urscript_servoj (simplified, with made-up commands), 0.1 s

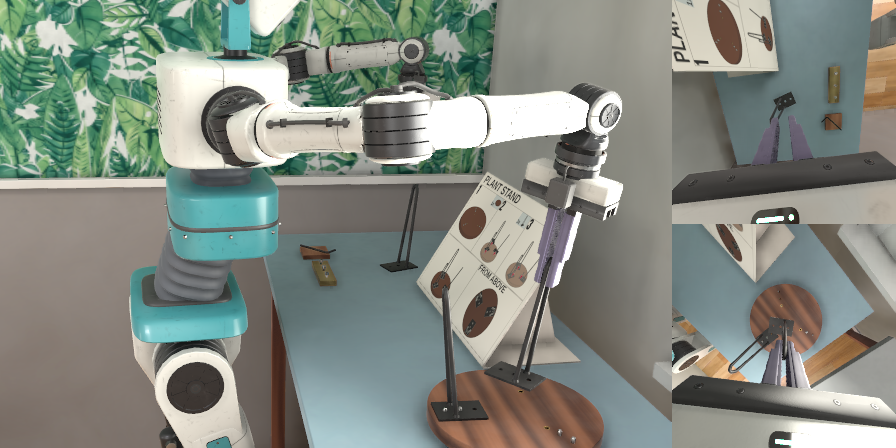R joints 110 63 -107 76 -74 95 -21, 478 -436 266, -8 11 -99, 55 -82 -14, 8. L joints 98 48 -88 80 94 -99 119, 530 319 282, 0 0 -100, -100 5 0, 18. Torso joints 395. Base. Camera -122 -1397 666, 26 92 -29, 97 -26 3
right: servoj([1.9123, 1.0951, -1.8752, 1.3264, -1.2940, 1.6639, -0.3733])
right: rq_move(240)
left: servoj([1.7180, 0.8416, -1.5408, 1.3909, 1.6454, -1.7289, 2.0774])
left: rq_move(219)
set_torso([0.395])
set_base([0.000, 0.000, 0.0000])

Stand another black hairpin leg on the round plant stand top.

right: servoj([1.8662, 1.0589, -1.8685, 1.0997, -1.3051, 1.6650, -0.4806])
right: rq_move(255)
left: servoj([1.7180, 0.8424, -1.5408, 1.3919, 1.6456, -1.7293, 2.0778])
